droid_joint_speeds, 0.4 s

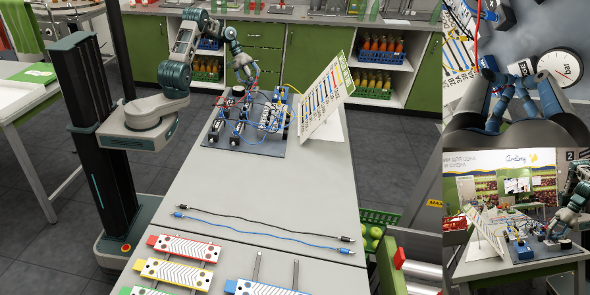R joints -45 -31 41 84 58 49 -77, 478 437 924, 51 -29 -81, -15 90 -41, 8, tips 0 -18 155, 10 0 151, 0 9 151, -15 0 154. Torso joints 567. Base. Camera 572 -1043 1584, -14 80 -59, 99 17 -1

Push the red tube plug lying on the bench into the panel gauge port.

[0.09, -0.01, -0.07, 0.02, -0.22, 0.07, 0.07, 1.00, 0.000, 0.004, 0.001, -0.005, 0.000, -0.001, 0.000, -0.003, -0.001, 0.003, 0.000, 0.000, 0.000, 0.000, 0.000, 0.000]
